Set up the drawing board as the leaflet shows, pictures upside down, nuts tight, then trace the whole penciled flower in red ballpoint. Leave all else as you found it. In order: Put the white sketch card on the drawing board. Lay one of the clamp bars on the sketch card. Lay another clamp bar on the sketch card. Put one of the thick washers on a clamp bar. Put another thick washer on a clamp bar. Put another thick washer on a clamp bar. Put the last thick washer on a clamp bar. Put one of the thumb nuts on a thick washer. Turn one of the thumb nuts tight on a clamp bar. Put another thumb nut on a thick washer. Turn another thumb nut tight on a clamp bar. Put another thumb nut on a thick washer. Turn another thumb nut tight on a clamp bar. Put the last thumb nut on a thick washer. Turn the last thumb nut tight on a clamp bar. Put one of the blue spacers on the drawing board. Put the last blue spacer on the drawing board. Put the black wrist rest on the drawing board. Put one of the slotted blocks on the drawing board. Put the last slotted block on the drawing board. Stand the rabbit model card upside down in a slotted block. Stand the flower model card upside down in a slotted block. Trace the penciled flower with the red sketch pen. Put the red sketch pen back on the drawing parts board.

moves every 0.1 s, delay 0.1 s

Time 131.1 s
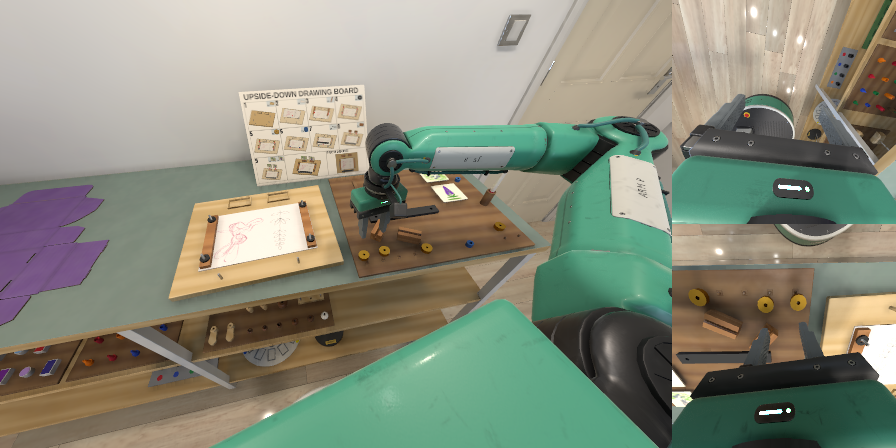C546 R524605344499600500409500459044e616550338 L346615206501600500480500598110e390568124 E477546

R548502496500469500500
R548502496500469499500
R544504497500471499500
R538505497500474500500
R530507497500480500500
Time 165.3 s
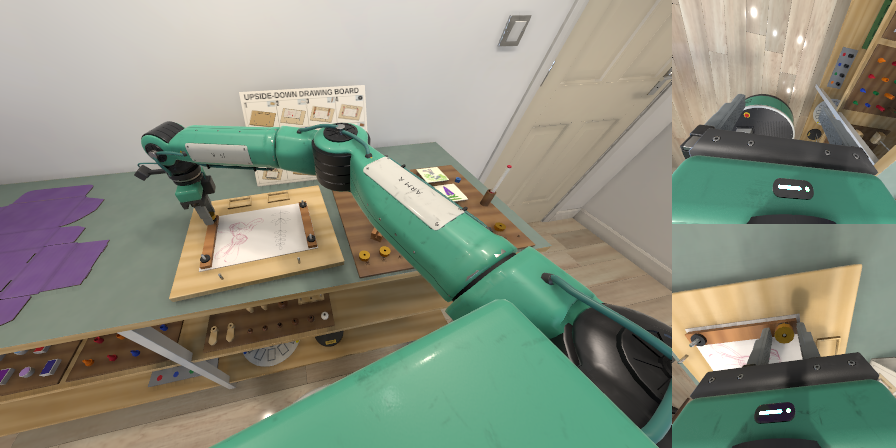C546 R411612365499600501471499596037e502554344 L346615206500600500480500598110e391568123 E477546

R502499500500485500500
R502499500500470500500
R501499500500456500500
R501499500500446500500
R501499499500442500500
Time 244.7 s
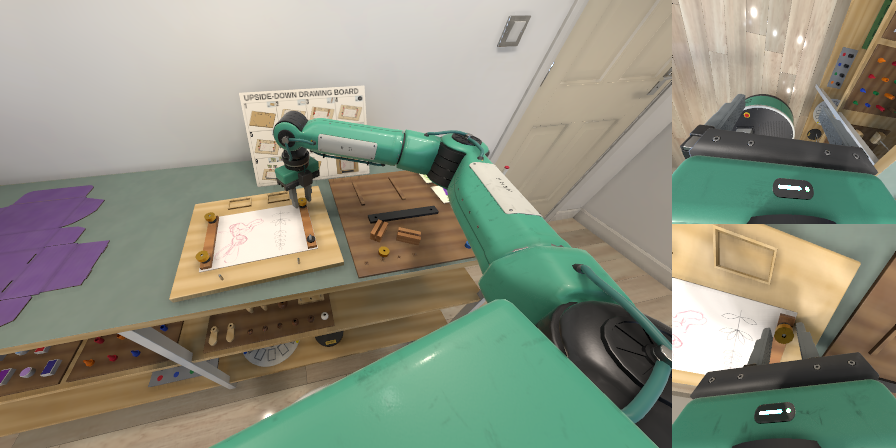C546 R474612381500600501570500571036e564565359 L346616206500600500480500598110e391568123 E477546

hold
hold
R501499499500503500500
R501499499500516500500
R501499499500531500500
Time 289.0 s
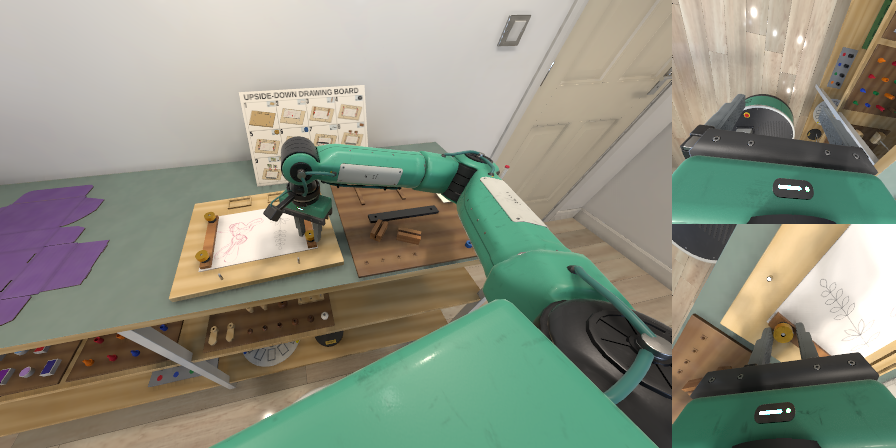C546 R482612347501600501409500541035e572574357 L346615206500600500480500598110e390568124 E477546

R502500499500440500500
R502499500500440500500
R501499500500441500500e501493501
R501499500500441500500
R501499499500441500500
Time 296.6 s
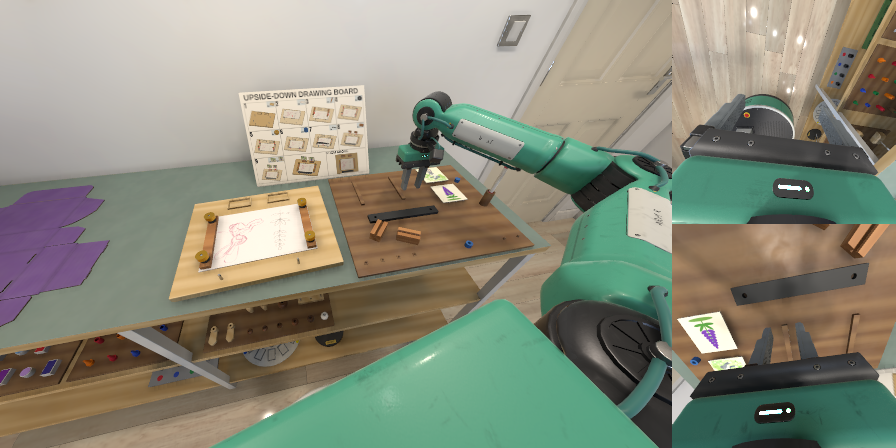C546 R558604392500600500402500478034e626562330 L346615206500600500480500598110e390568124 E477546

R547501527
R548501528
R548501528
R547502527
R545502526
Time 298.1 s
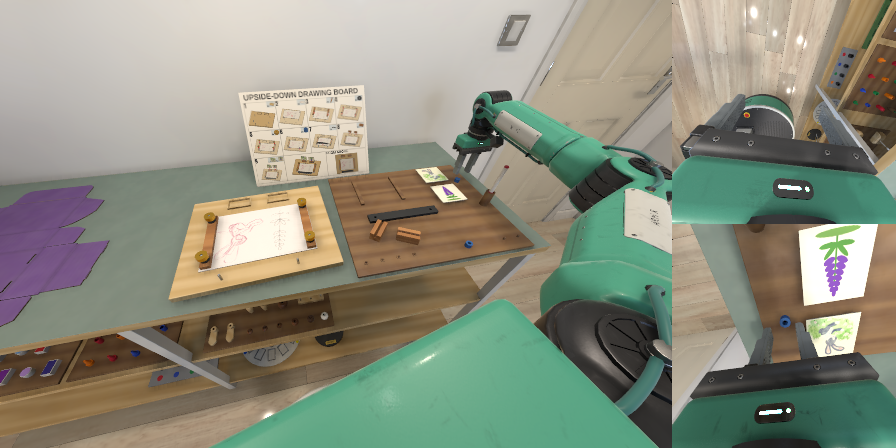C546 R610611422500600501402500479034e625563331 L346615206500600500480500598110e390568123 E477546

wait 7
R500498499
hold
hold
R500500499
R499505499
R499511498
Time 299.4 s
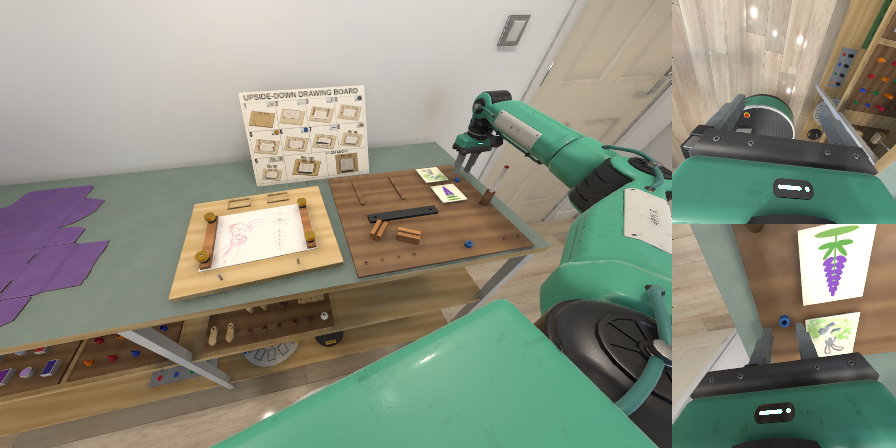C546 R610611422500600500402500479034e625563331 L346615206500600500480500598110e390568123 E477546

R500516498
R500517498
R500513499
R500508499
R500503499
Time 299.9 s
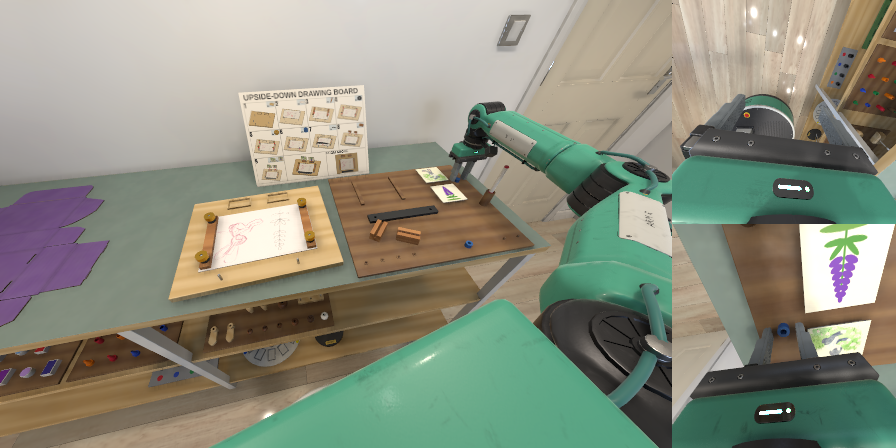C546 R609619422500600500402500479034e625565330 L346615206500600500480500598110e390568123 E477546

hold
hold
R500498499500500501466
hold
R500499499
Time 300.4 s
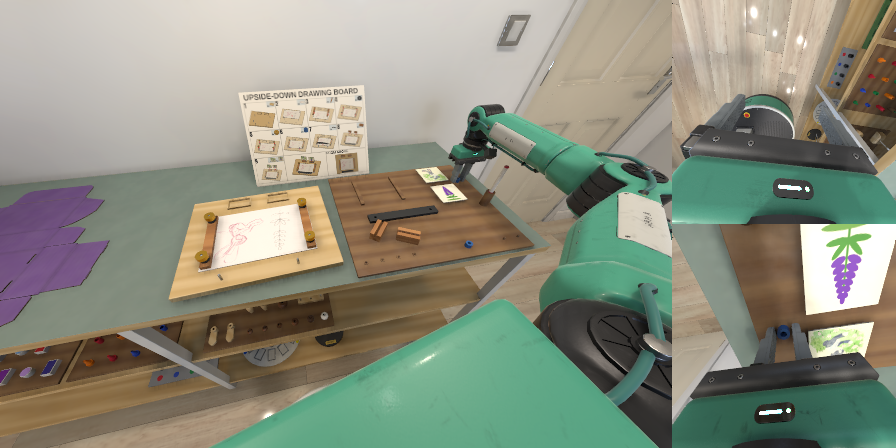C546 R609620422500600500402500479018e625565330 L346615206500600500480500598110e390568123 E477546

hold
R500497499
R500489499
R498479498
R487471492
R475470484
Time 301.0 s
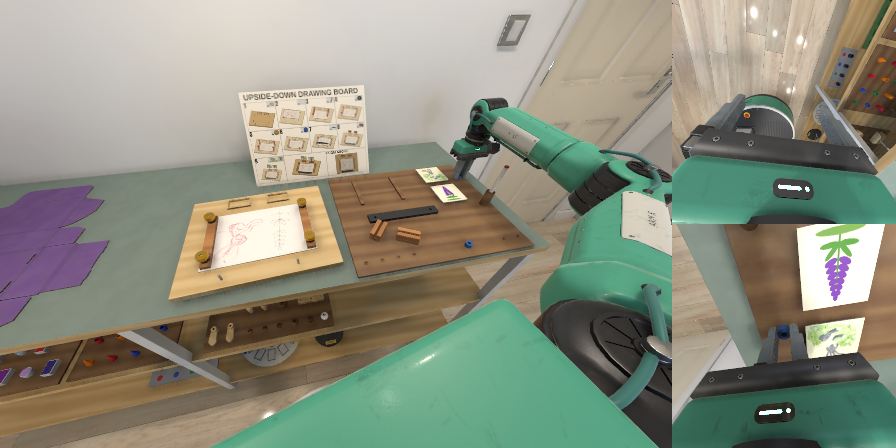C546 R609616421499600500402499479017e625564330 L346615206500600500480500598110e390568123 E477546

R463478477
R454489473
R451496471
R450499470
R450500470e500497501
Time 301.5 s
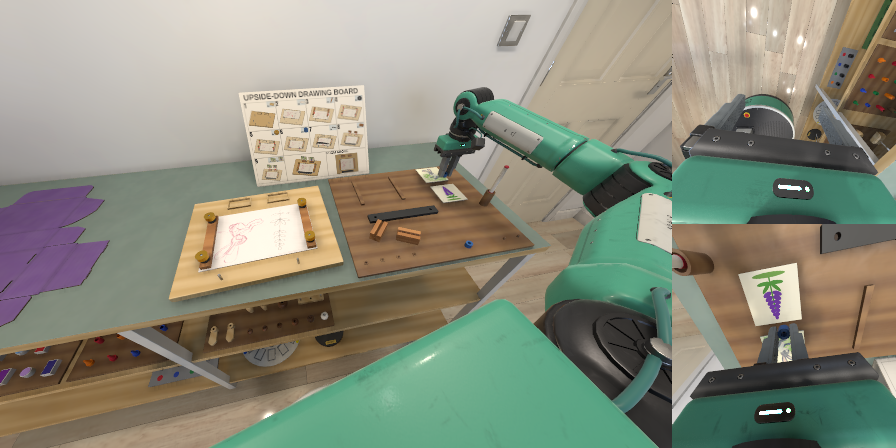C546 R587607409500600501402500479017e628563327 L346615206500600500480500598110e390568124 E477546

R450500470500500500500e497498503
R450499470
R450500470
R450500471
R450500470
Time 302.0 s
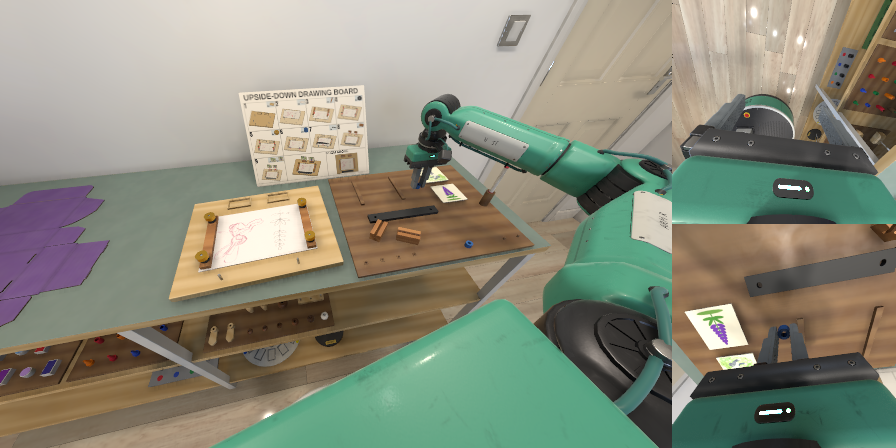C546 R560607393500600501402500479017e627563329 L346615206500600500480500598110e390568124 E477546

R450499470
R451499471e480501518
R451499471e478500519
R451499471e475501520
R451499471e470501522
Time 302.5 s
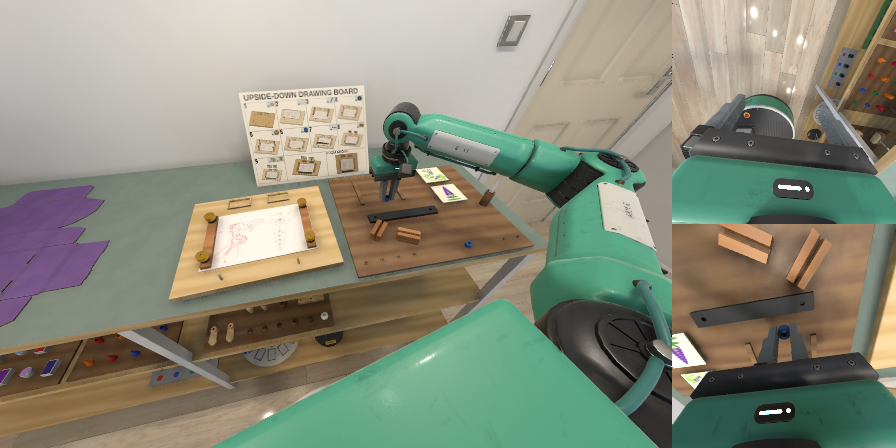C546 R533607378500600501402500479017e618564337 L346616206500600500480500598110e390568124 E477546

R451500471
R451500471
R452499471
R452499471
R452499470
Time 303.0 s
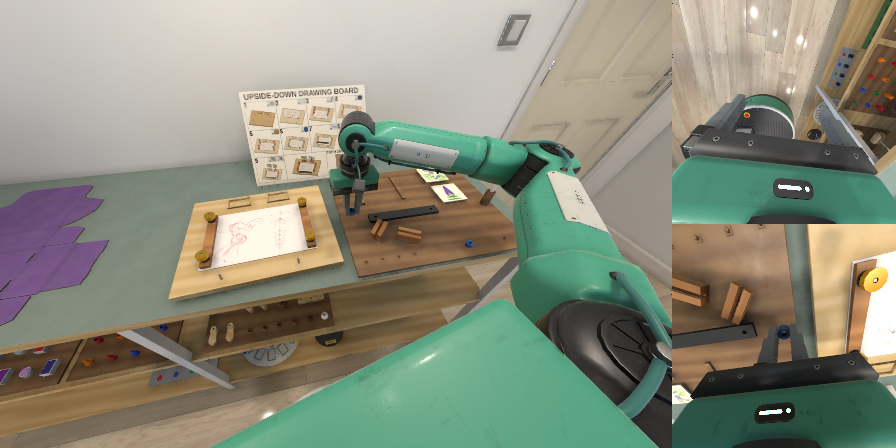C546 R510606365500600501402500479017e600564349 L346615206500600500480500598110e390568124 E477546

R451499471
R451499471e451498516
R452499471 Le499500501
R452499471
R452499471
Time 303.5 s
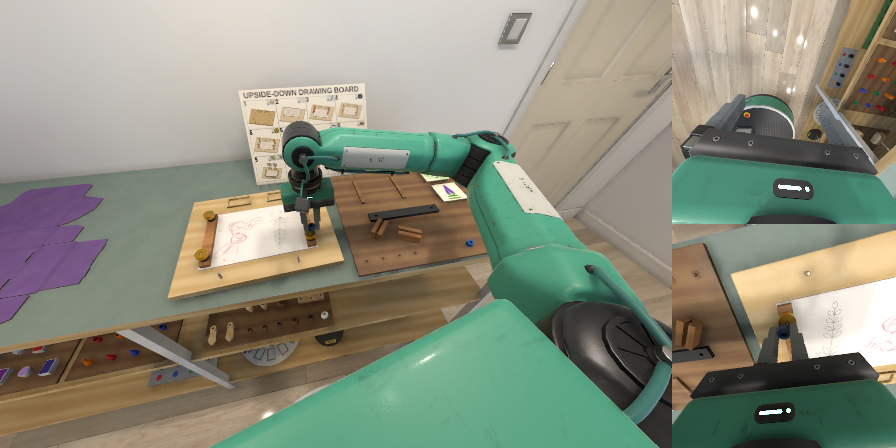C546 R481606348500600501402500479017e575564357 L346615206500600500480500598110e390569124 E477546

R452501471
R452499471
R452499471
R453499471
R453499472
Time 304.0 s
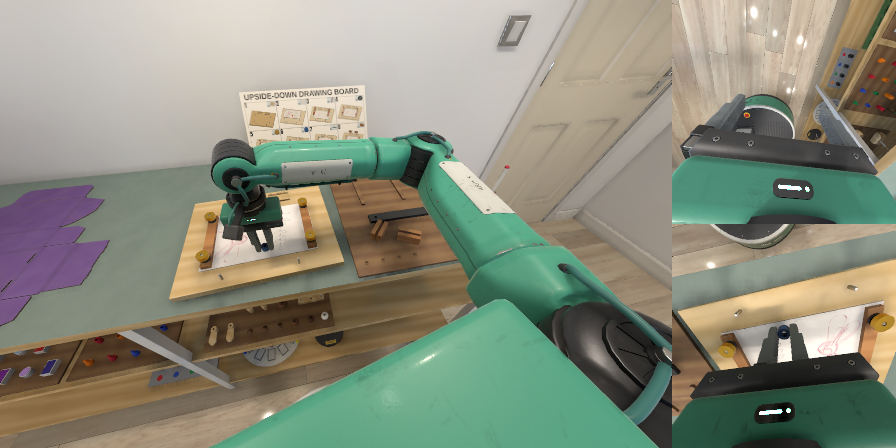C546 R455607333500600500402500479017e545564359 L346615206500600500480500598110e391569124 E477546

R456500474
R462501477
R472503482
R481504488
R491503494
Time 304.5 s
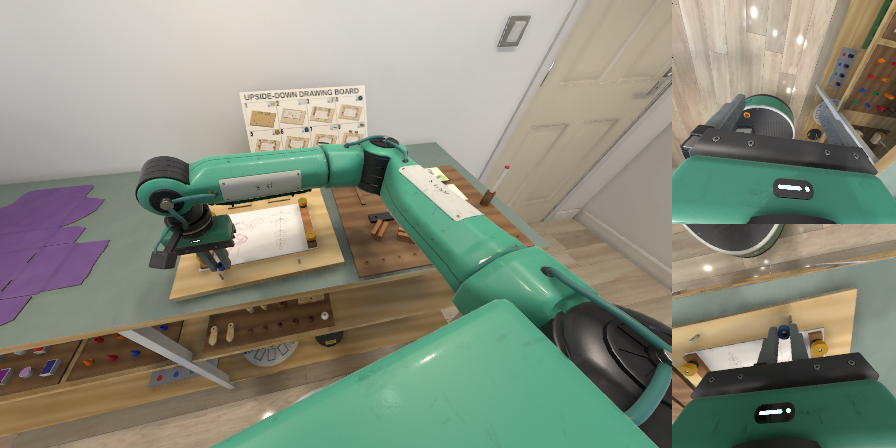C546 R436608322500600501402500479017e522564354 L346616206500600500480500598110e391569124 E477546

hold
hold
hold
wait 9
R502500500
hold
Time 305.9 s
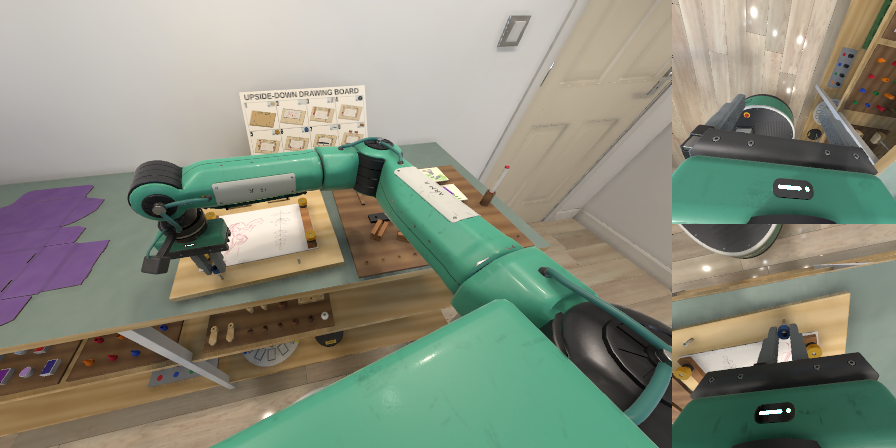C546 R433609320500600501402500479017e519564353 L346615206500600500480500598110e391569124 E477546

hold
hold
R502500499
R502502499
R501504499
R501505499
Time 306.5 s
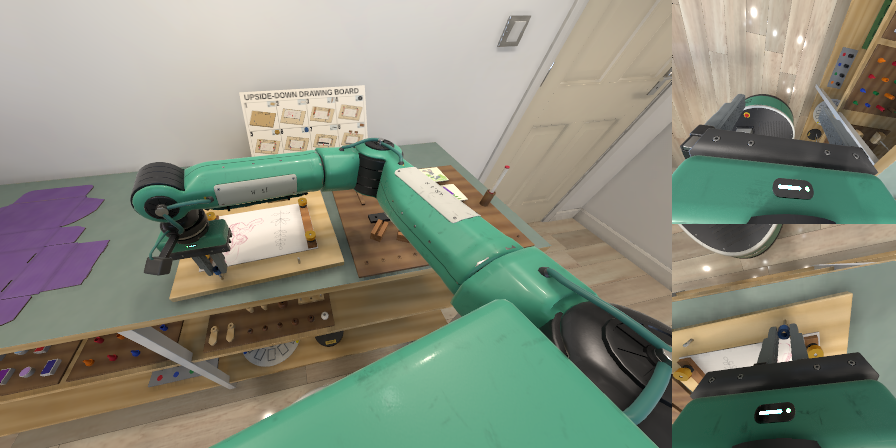C546 R433610320500600501402500479017e519564353 L346615206500600500480500598110e391569124 E477546

R501505499
R501505499
R501505500
R501505500
R502505500
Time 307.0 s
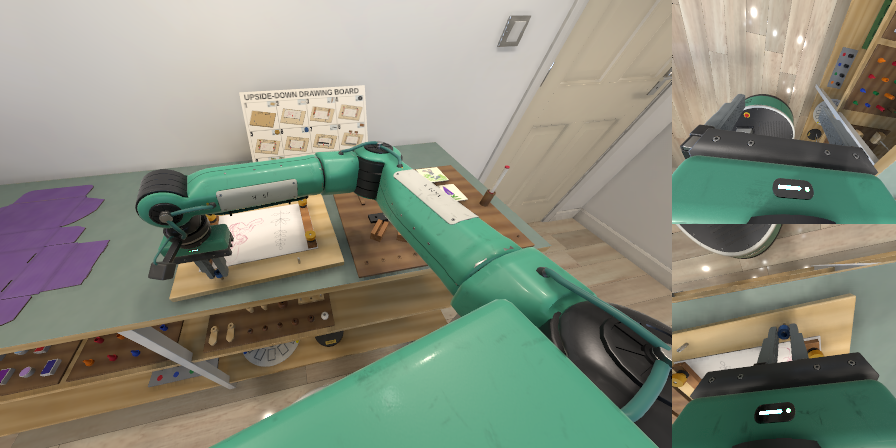C546 R433613320499600500402499479017e519566353 L346615206500600500480500598110e391569124 E477546

R502505500
R502505500
R502505500
R502505500
R502505500
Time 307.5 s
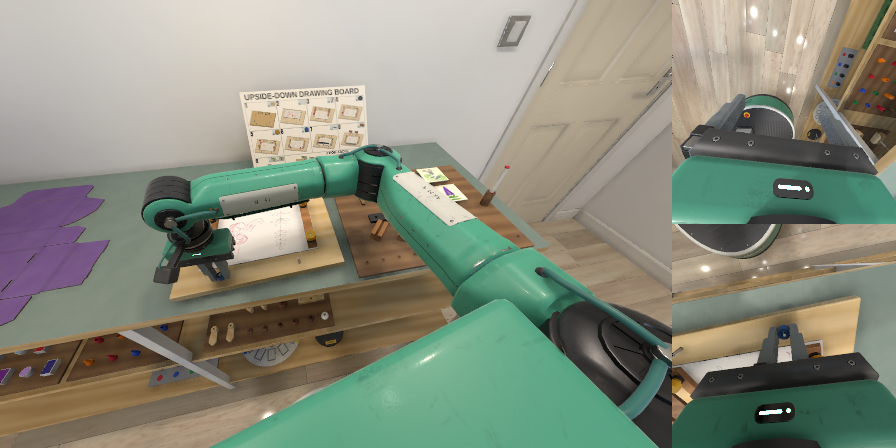C546 R433616320499600500402499479017e520568353 L346615206500600500480500598110e391569124 E477546

R502504500
R502502500
hold
hold
R501499500500500500500
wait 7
R501499500500500500512
hold
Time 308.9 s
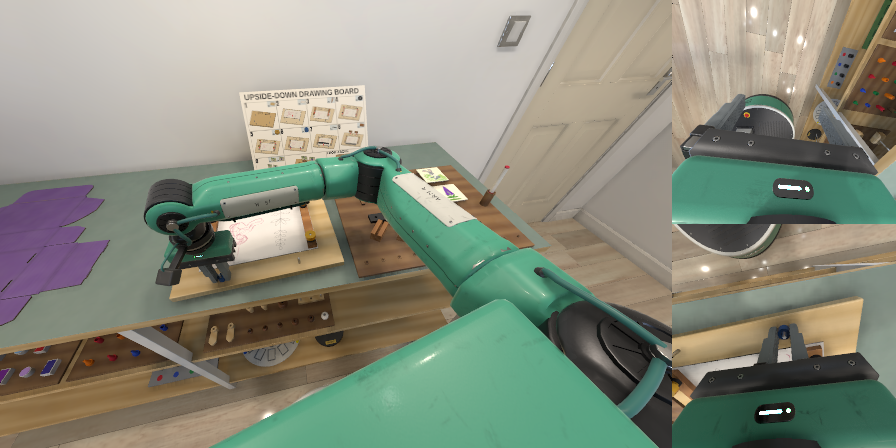C546 R433617320499600500402499479017e520569353 L346615206500600500480500598110e391569124 E477546

hold
R501499499
R501497499
R502489499
R506480500501500500505
R520474503
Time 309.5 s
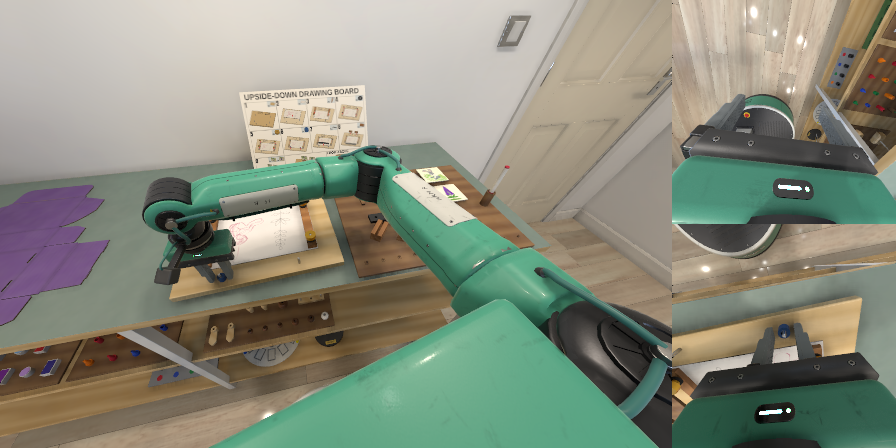C546 R433615320499600500402499479029e520568353 L346615206500600500480500598110e391569124 E477546

R536475506
R549484509
R556494509
R558499510
R559500510
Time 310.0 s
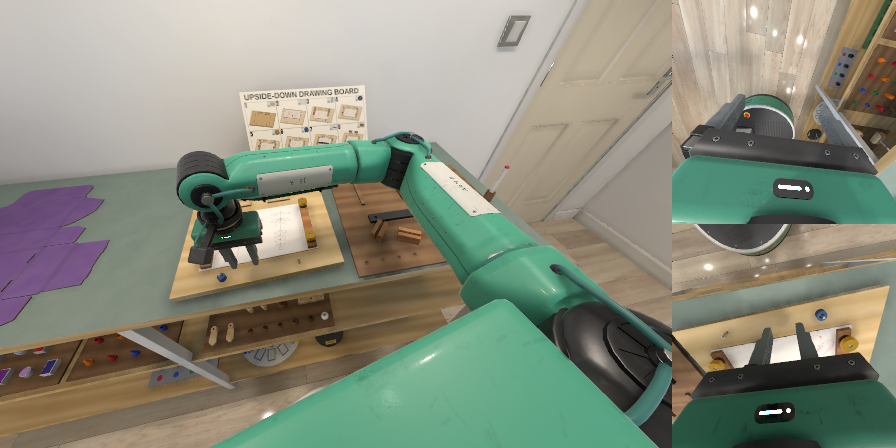C546 R449606323499600501402499479034e537563358 L346615206501600500480500598110e391569124 E477546

R559501509
R559501509
R558501509
R558501510
R559501510
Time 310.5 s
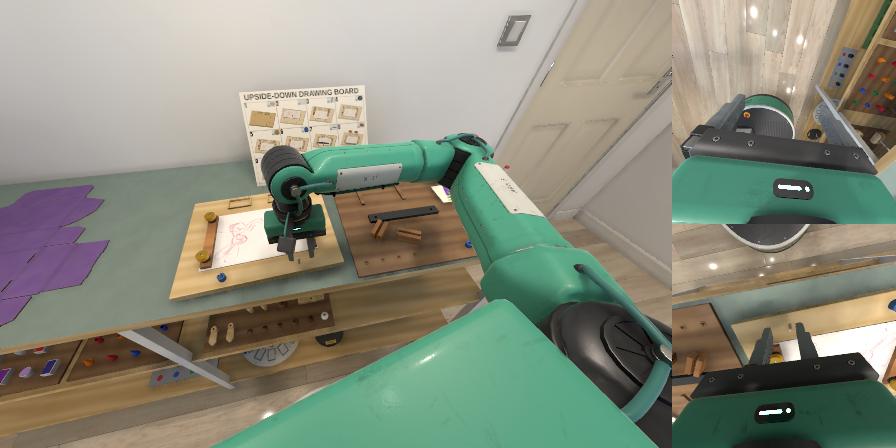C546 R482606328499600501402499479034e569565359 L346615206501600500480500598110e390569124 E477546

R559501509
R558501509
R558501509
R559501510e564494463
R558500510
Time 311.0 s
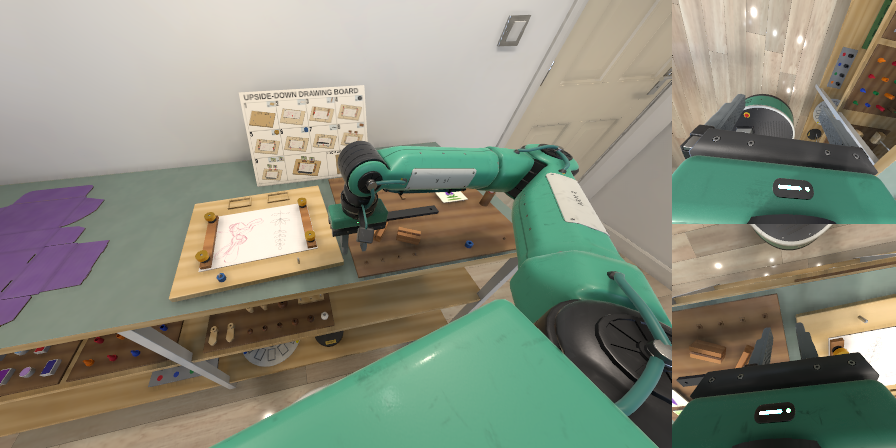C546 R513607334499600501402499479034e604565347 L346615206501600500480500598110e390569124 E477546

R558500509
R558501509
R557501509
R557501509
R557500509
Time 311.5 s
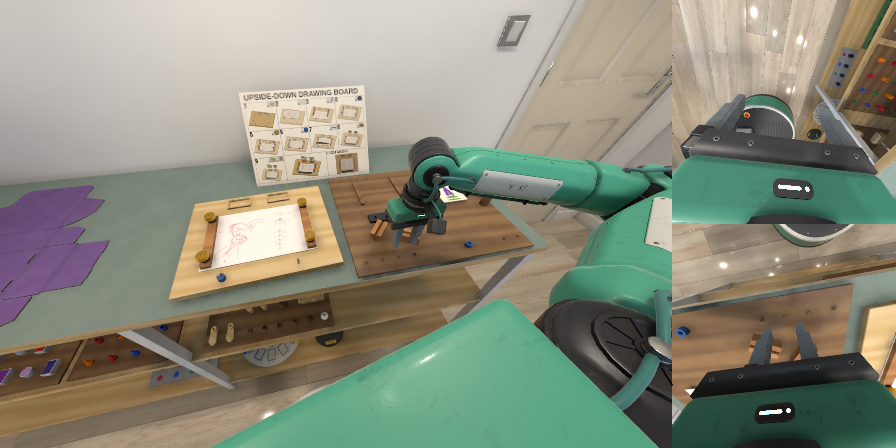C546 R540608338499600501402499478034e634562321 L346615206500600500480500598110e390569124 E477546

R557500509
R557500510
R556501509e519493451
R551502508
R545503507500500500500
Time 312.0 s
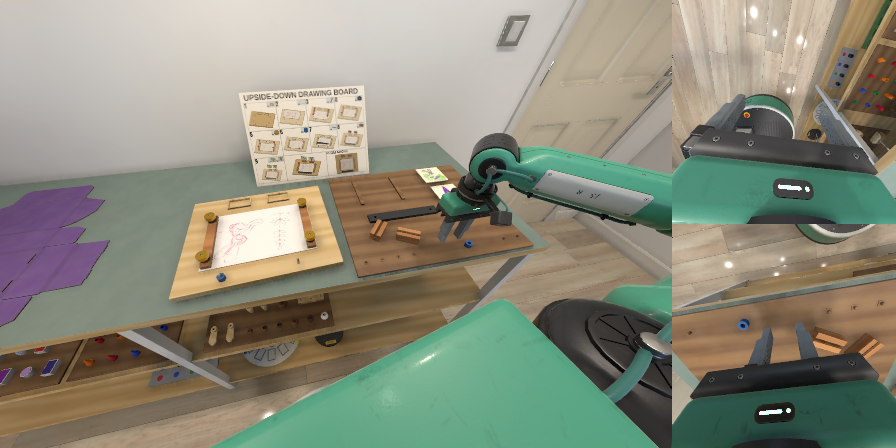C546 R570608344499600501402500478034e649557291 L346615206500600500480500598110e390569124 E477546

R534506505
R522506504
R511503502
hold
hold
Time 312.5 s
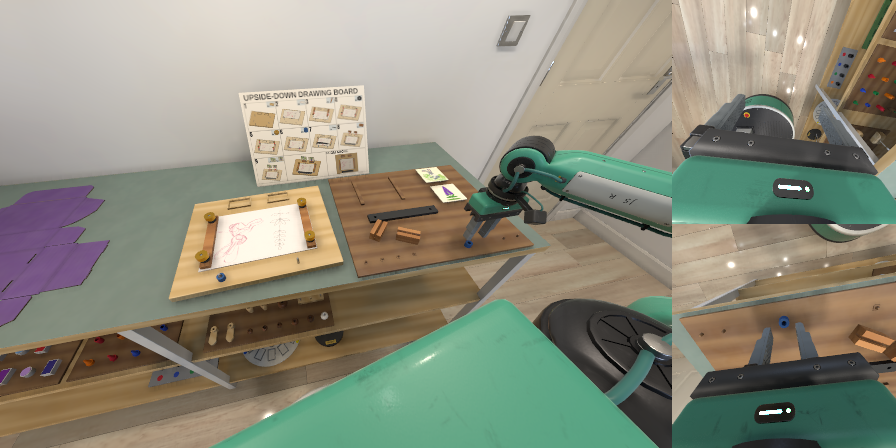C546 R589611347499600501402499478034e652555279 L346615206500600500480500598110e390569124 E477546

hold
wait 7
R499500500
hold
hold
R500501499
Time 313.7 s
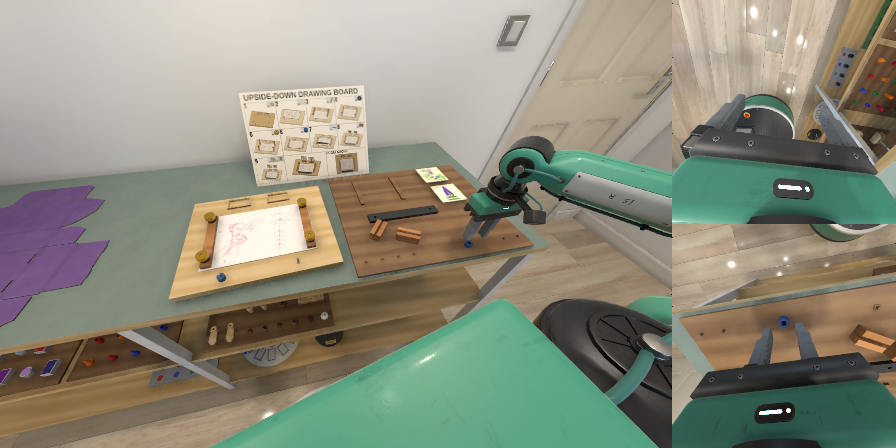C546 R588611347499600501402500479034e652555280 L346615206500600500480500598110e390569124 E477546

R500506499
R499512500
R499517500
R500517500
R500513500
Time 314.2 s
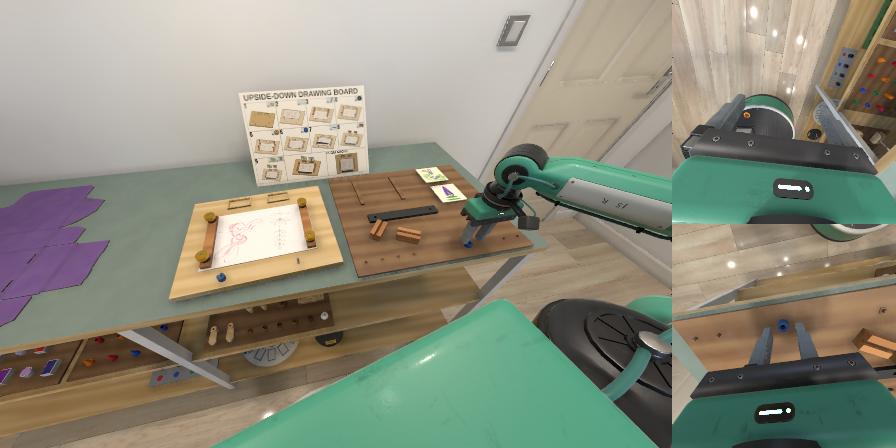C546 R588616347499600501402500479034e652555280 L346615206500600500480500598110e390569124 E477546

R500509499
R500504499
R500501500
hold
R500499500500500500466
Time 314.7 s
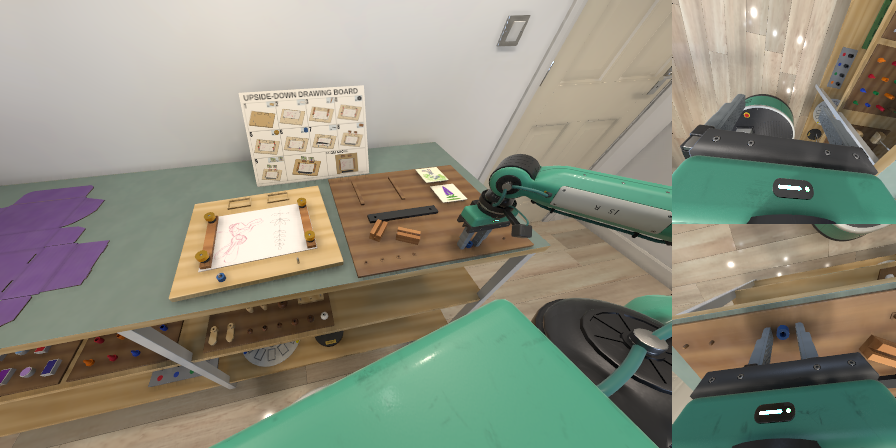C546 R588620347499600501402500478034e652554281 L346615206500600500480500598110e390569124 E477546

hold
hold
hold
R500495499
R500485499
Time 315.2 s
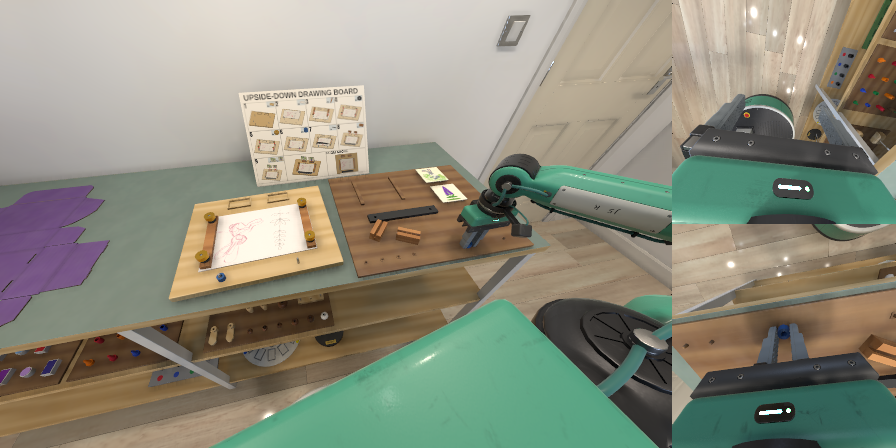C546 R588620347500600501402500478018e652555281 L346615206500600500480500598110e390569124 E477546

R494476499
R482470497e497507513
R467473495
R455483494
R448493492
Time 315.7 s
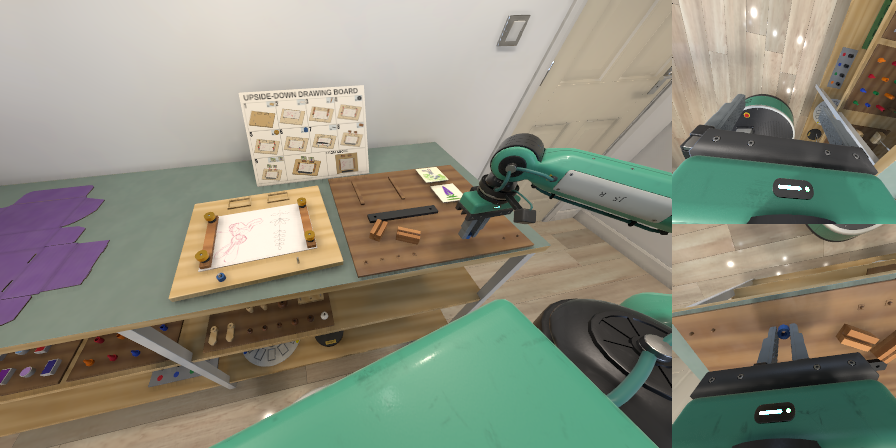C546 R580608346499600501402500479018e651556286 L346615206500600500480500598110e390569124 E477546

R445498492
R446500492
R446500491
R446500491e466507554
R446499491e461505553
